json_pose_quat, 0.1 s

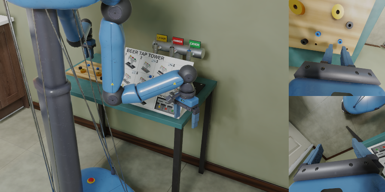R 290 -401 152, 1 -1 -100, 0 100 -1, 94. L 420 606 86, 3 0 -100, -35 94 -1, 28. Base. Camera -616 -1202 969, 55 66 -50, 76 -64 -1
{"right": {"position": [0.290, -0.401, 0.152], "rotation": [0.007, 0.000, 1.000, -0.006], "gripper": 0.094}, "left": {"position": [0.420, 0.606, 0.086], "rotation": [0.013, -0.176, 0.984, -0.003], "gripper": 0.028}, "base": [0.000, 0.000, 0.000]}

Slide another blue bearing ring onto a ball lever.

{"left": {"position": [0.414, 0.615, 0.077], "rotation": [0.003, -0.176, 0.984, -0.001]}}
